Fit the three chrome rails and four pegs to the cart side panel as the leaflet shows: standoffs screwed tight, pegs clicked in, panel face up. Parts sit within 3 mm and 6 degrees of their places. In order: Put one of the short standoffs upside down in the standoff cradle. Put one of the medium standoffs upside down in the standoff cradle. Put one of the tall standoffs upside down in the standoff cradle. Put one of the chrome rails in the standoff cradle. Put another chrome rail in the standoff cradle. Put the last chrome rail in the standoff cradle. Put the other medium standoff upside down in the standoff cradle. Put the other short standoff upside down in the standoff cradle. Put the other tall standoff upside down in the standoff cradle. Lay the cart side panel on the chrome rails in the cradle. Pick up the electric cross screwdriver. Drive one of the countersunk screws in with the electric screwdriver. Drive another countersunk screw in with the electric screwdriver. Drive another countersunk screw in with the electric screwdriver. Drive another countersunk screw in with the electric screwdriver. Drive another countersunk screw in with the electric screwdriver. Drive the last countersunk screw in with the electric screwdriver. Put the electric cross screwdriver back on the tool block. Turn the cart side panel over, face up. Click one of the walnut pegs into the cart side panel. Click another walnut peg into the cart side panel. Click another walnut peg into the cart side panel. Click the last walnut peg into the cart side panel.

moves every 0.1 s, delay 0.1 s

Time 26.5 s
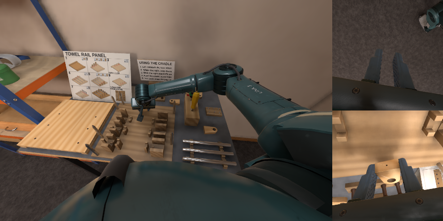C548 R468615356479588542402482490038e554551329 L380592253500600500591500458019e376536178 E480548

R488486470487523529500
R489487472485522529500
R489487473483521528500
R490487475481521527500
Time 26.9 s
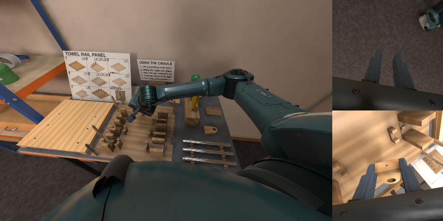C548 R464609343456582536420446527038e563559326 L380592253500600500591500458019e376536178 E480548

R490488475479520527500
R491488475477519526500
R491487474476518525500
R490486474475517524500
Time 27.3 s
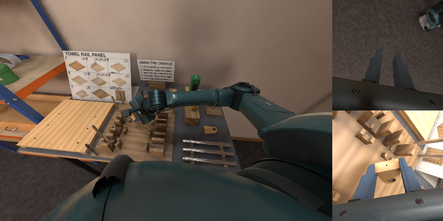C548 R459604333436571528457437565038e571570321 L380592253500600500591500458019e376536178 E480548

R490486473473515523500
R491486473471514522500
R491485472470512522500e508525480
R490485469469511521500
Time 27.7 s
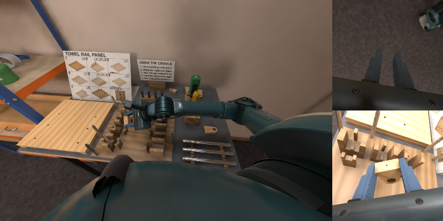C548 R455598321419556518493461592038e574581313 L380592253500600500591500458019e376536178 E480548

R489487468471509518500
R489492469476506514500
R489501478486503508500
R491510487495501503500
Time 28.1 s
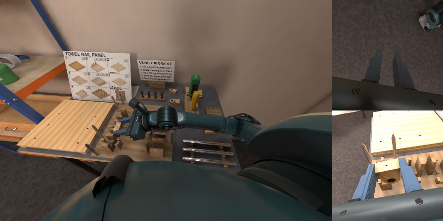C548 R451594308409540509509499600038e573593303 L380592253500600500591500458019e376536178 E480548

R494509494
hold
hold
hold
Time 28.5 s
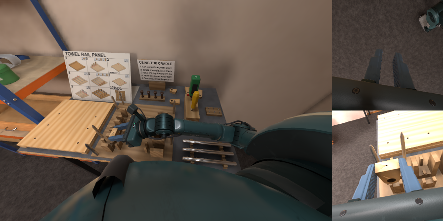C548 R449597306408539509510500600038e572595302 L380592253500600500591500458019e376536178 E480548

R491503502
R480505504
R474506504
R475507504
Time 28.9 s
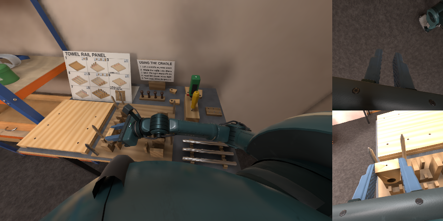C548 R442599307409539509510500600038e565596302 L380592253500600500591500458019e376536178 E480548

R480510503e482502500
R486514502e488502499
R490515502500501500500e492504497
R492515501
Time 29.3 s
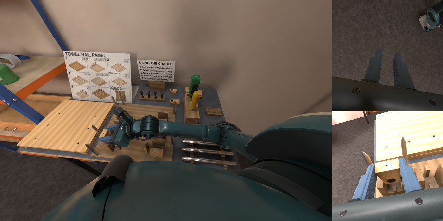C548 R435604308409540509510500600038e559597302 L380592253500600500591500458019e376536178 E480548

R496512500
R499509500
R500508500
R500507500
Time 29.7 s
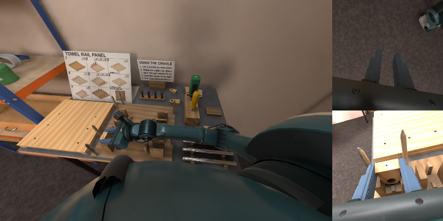C548 R434608308409540509510500599038e558598300 L380592253500600500591500458019e376536178 E480548

R500505500
hold
hold
hold
R500500501501500500514
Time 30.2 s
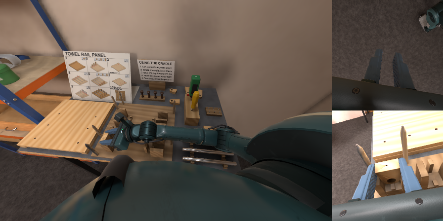C548 R434609308409540509510500599038e559599300 L380592253500600500591500458019e376536178 E480548

R500500501501500500510
R500500500500500500500
hold
R502496499
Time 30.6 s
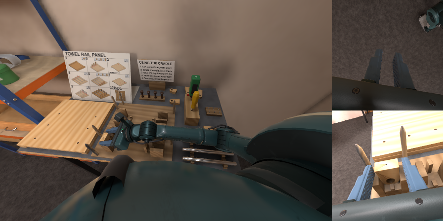C548 R434610308409540510510500599048e559599300 L380592253500600500591500458019e376536178 E480548

R507488499
R510483500
R510483500
R516486501500500499508
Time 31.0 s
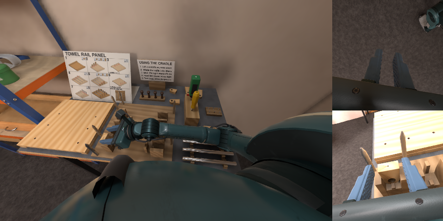C548 R438604308409540510510500599048e561597301 L380592253500600500591500458019e376536178 E480548

R526489504500500496500
R539492508500499493500e534479513
R549492510499499491500e543471515
R556492511499499489500e547465513
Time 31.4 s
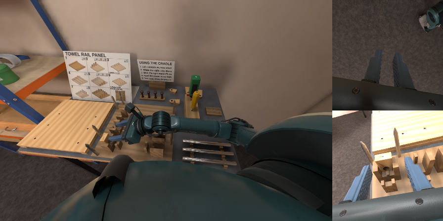C548 R453600311412547509510499600056e575590305 L380592253500600500591500458019e376536178 E480548

R558492511499499487500e547462510
R558492511499499486500e545459506
R559494512499499485500
R560497512499498484500
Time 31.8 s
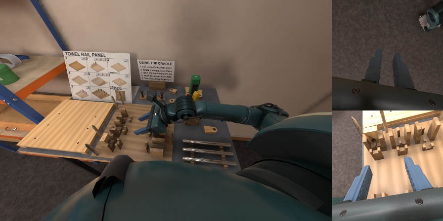C548 R478596316423564508509499600056e594573308 L380592253500600500591500458019e376536178 E480548

R560500511499498484500
R560504512499499484500
R561508512499499484500
R561511512498498484500
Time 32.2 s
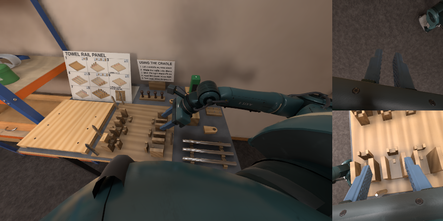C548 R503597320439579506507498600056e610558301 L380592253500600500591500458019e376536178 E480548

R561513512498498484500
R560516512499499485500
R559519512499499485500
R558520511498499486500
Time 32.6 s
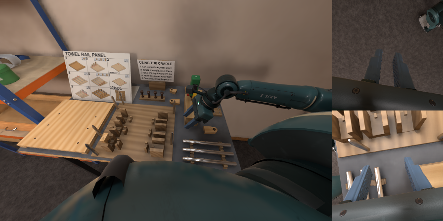C548 R529603325458591503504499600056e620547292 L380592253500600500591500458019e376536178 E480548

R558519511498499488500
R552519510499499490500
R541519508500499492500
R528520506500499495500
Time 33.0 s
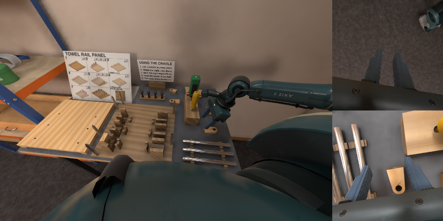C548 R550611330471596501503500600056e624540285 L380592253500600500591500458019e376536178 E480548

R517521503500500497500
R508516501
R502508500
hold
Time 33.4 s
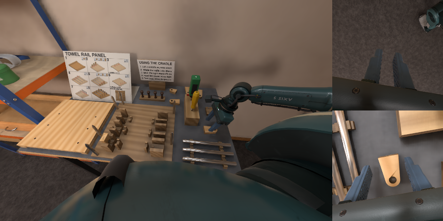C548 R555618330474597501503500600056e624540284 L380592253500600500591500458019e376536178 E480548

hold
hold
R501508501
R501517501500501500500
R501521500500502500500
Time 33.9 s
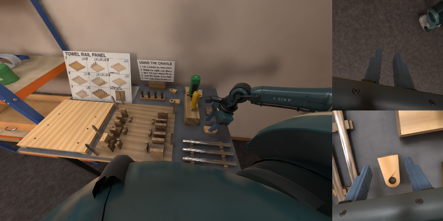C548 R556620331474597501503500600056e623542285 L380592253500600500591500458019e376536178 E480548

R500520500500502500500
R501518500
R500515499
R500509500
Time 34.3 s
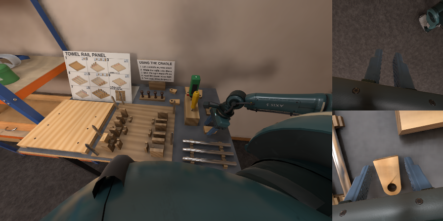C548 R556628331474597501505500600056e623545286 L380592253500600500591500458019e376536178 E480548

hold
hold
R500500499500500500460
R500500500500500500460
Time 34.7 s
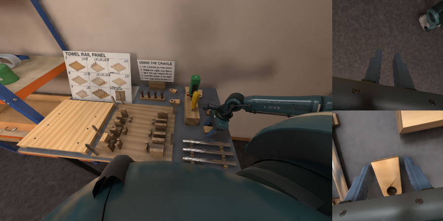C548 R556630331474597501505500600056e622545287 L380592253500600500591500458019e376536178 E480548

R500500500500500500460
R500499500500500500460
R500499500500500500490
R500500500500500500490
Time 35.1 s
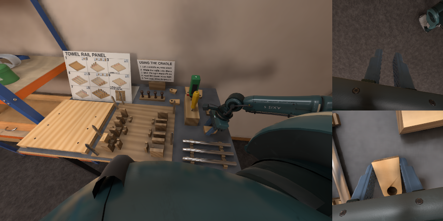C548 R556630331474597501505500600040e622545287 L380592253500600500591500458019e376536178 E480548

R500500500500500500490
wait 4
R500488500
R500475501
R498468502
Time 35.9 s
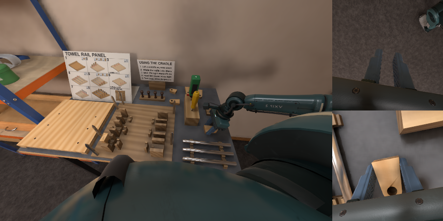C548 R556624331474597501505500600040e623543285 L380592253500600500591500458019e376536178 E480548

R496467501500498500500
R494461503500495500500
R491454504500493499500
R487449506500491498500
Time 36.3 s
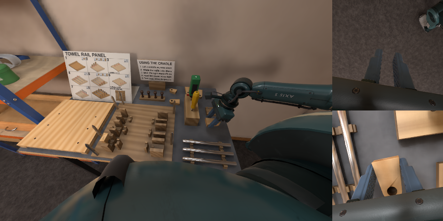C548 R553608332475597500499500600040e624540285 L380592253500600500591500458019e376536178 E480548

R484448507500489498500
R482447508500488499500e488509523
R479448509500488499500e483511529
R474451511500487499500
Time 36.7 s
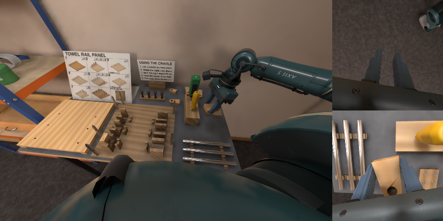C548 R545585335477597496482499598040e619543294 L380592253500600500591500458019e376536178 E480548

R468456513500486499500
R460463516500485499500
R455472518500485499500e449501547
R450483520500485499500e451488540
